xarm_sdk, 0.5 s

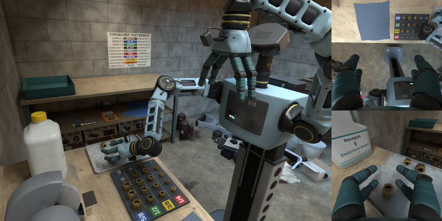R 627 -264 66, 54 -75 -38, -81 -58 0, 40, tips 19 -28 131, 19 28 131, -19 28 131, -19 -28 131. L 443 159 452, 0 0 -100, 0 -100 0, 112, tips 19 66 131, 19 -66 131, -19 -66 131, -19 66 131. Base. Camera 819 489 581, -49 -78 -38, -86 52 5
right.set_servo_cartesian([626.8, -263.7, 66.0, 179.7, -67.8, -54.0])
right.set_gripper_position(302)
right.move_thumb(18.6, -28.1, 131.2)
right.move_index(18.6, 27.8, 131.2)
right.move_middle(-18.6, 28.1, 131.0)
right.move_ring(-18.6, -28.1, 131.2)
left.set_servo_cartesian([443.0, 159.0, 451.9, 179.9, 0.1, 0.0])
left.set_gripper_position(850)
left.move_thumb(18.6, 66.1, 131.0)
left.move_index(18.6, -66.1, 131.0)
left.move_middle(-18.6, -66.1, 131.0)
left.move_ring(-18.6, 66.1, 131.0)
base.move(0.0, 0.0, 0.0)

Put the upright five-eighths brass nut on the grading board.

right.set_servo_cartesian([629.1, -262.4, 66.3, 179.7, -45.4, -34.8])
right.set_gripper_position(311)
right.move_thumb(18.6, -28.6, 131.1)
right.move_index(18.6, 28.6, 131.2)
right.move_middle(-18.6, 28.2, 131.0)
right.move_ring(-18.6, -28.6, 131.2)
left.set_servo_cartesian([442.9, 158.0, 452.1, 180.0, 0.1, 0.0])
base.move(-0.1, 0.0, 0.0)
